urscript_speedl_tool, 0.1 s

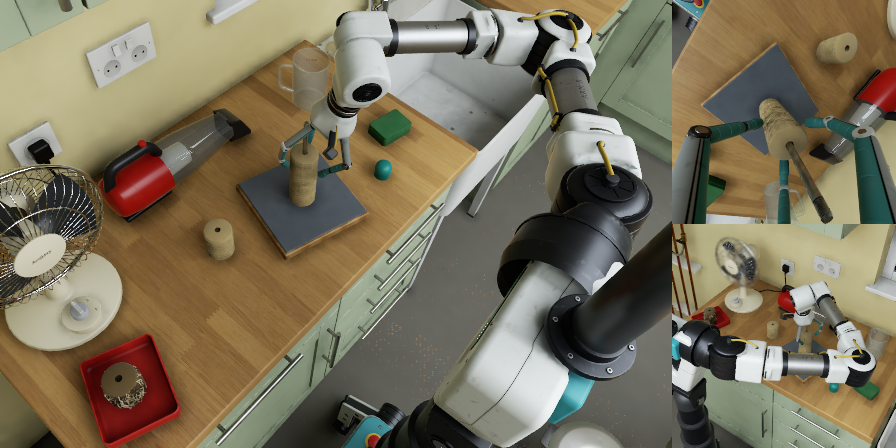R 12 836 716, -27 94 18, -78 -33 53, 72, tips 0 -42 200, 37 21 199, -37 21 200. Camera 995, 7 83 56, 100 -9 0

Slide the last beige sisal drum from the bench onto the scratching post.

speedl(in_tool([0.015, -0.090, -0.154, 0.00, 0.00, 0.00]), a=5)
rq_move(151)
set_thumb([0.000, 0.000, 0.000])
set_index([0.000, 0.000, 0.000])
set_middle([0.000, 0.000, 0.000])
